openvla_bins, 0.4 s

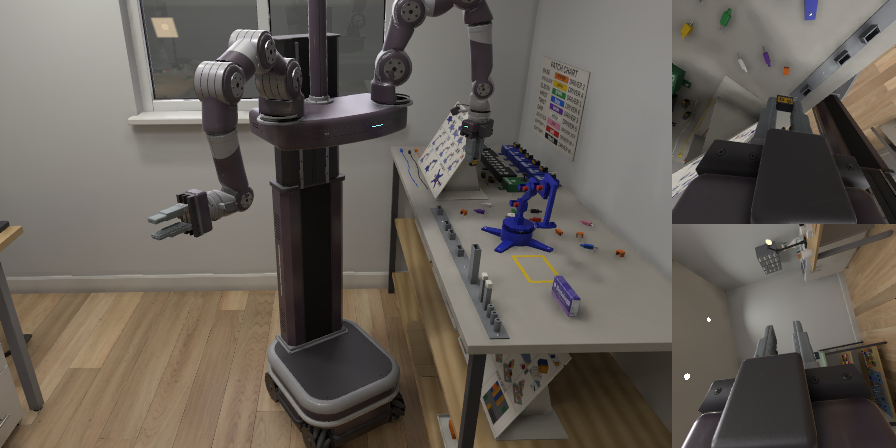R -377 7 1119, -62 34 -71, 7 92 37, 26. L 439 -214 1694, -2 89 46, -85 23 -48, 23. Base. Camera 725, -1 -91 -42

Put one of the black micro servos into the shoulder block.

128 128 128 128 128 128 69 128 128 128 128 128 128 36 102 168 85
